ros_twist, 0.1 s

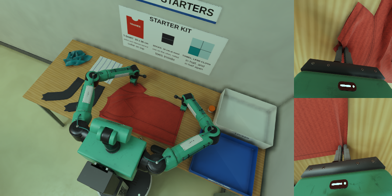R 662 -289 835, 2 1 -100, 100 5 2, 6. L 732 199 834, 0 -1 -100, -100 -4 0, 9. Base. Camera -118 -246 2303, 45 17 -88, 40 -92 3

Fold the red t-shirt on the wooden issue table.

right_twist: {linear: {x: -0.018, y: -0.004, z: 0.000}, angular: {x: 0.01, y: -0.01, z: 0.04}}
right_gripper: {position: 0.001}
left_twist: {linear: {x: -0.020, y: -0.003, z: 0.000}, angular: {x: -0.02, y: -0.01, z: -0.02}}
left_gripper: {position: 0.004}
cmd_vel: {linear: {x: 0.000, y: 0.000}, angular: {z: 0.00}}
